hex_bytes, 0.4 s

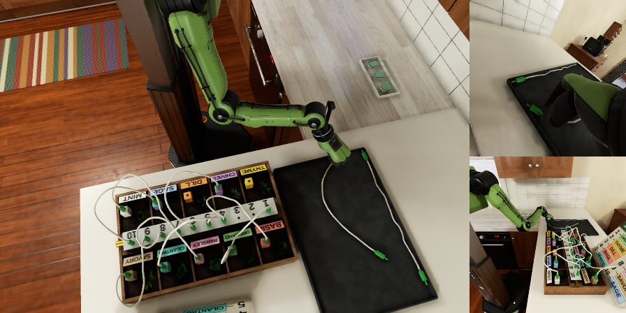R 331 979 457, 12 99 5, 68 -5 -73, 7, tips 15 32 124, 16 63 126, 7 44 74, -10 40 66. Base. Camera 1934, -2 90 43, 100 2 0

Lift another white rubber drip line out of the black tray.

7F68138EB8437AD7BEEED800800800800800800800800800800800800800800800
